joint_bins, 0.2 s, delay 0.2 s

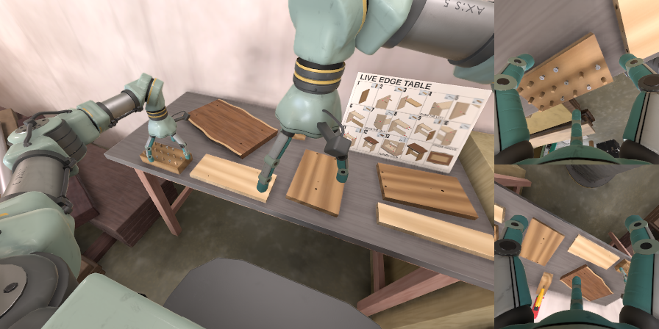R joints 110 7 -79 100 -111 123 145, 381 45 1166, 0 0 -100, 0 100 0, 142, tips 0 -82 147, 71 41 147, -71 41 147. L joints 74 59 -73 69 -134 110 -119, 530 508 927, 0 0 -100, -3 -100 0, 132, tips 0 74 146, 64 -37 147, -64 -37 147. Torso joints 395. Base. Head 21 45. Camera 102 33 1431, 65 26 -71, 36 -93 0

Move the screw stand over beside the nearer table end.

128 128 128 128 128 128 128 255 128 128 128 128 128 128 128 128 128 123 127 129 126 129 123 130 236 128 128 128 128 128 128 128 128 128 128 128 128 128 128 128
